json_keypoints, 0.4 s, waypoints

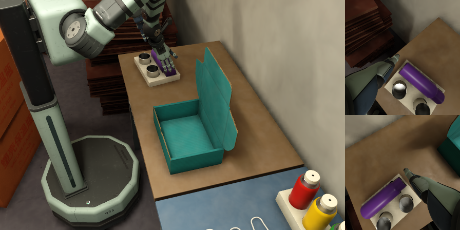R 429 -48 884, 29 75 -60, 17 -66 -74, 26, tips 52 84 64, 22 120 82, 4 126 89, -15 118 85. L 447 94 884, 11 -78 -61, -32 -61 73, 25, tips 47 -87 63, 22 -120 81, 4 -129 86, -15 -122 82. Base. Camera -126 -1094 1673, 36 61 -71, 87 -50 1
{"right": {"points": [394.1, -137.3, 955.8, 425.2, -32.6, 901.0, 433.0, -62.8, 867.2], "thumb": [51.5, 84.5, 63.6], "index": [22.2, 120.1, 82.4], "middle": [3.6, 126.0, 88.7], "ring": [-14.7, 118.4, 84.8]}, "left": {"points": [433.7, 187.9, 956.8, 439.7, 80.2, 899.8, 453.9, 107.3, 867.4], "thumb": [46.6, -87.1, 62.8], "index": [22.4, -119.9, 81.2], "middle": [3.7, -128.6, 85.7], "ring": [-15.0, -121.5, 82.0]}, "base": [0.0, 0.0, 0.000]}

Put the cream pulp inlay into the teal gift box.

{"right": {"points": [394.6, -137.4, 923.9, 424.9, -32.7, 868.8, 432.9, -62.5, 835.4], "thumb": [46.9, 86.9, 63.2], "index": [22.2, 120.6, 81.8], "middle": [3.7, 128.9, 85.6], "ring": [-14.5, 121.9, 82.1]}, "left": {"points": [430.7, 182.1, 924.7, 437.5, 74.3, 867.9, 451.6, 101.9, 835.1], "thumb": [46.7, -86.9, 63.2], "index": [22.5, -120.0, 81.2], "middle": [3.3, -128.3, 85.1], "ring": [-14.5, -120.7, 82.6]}}
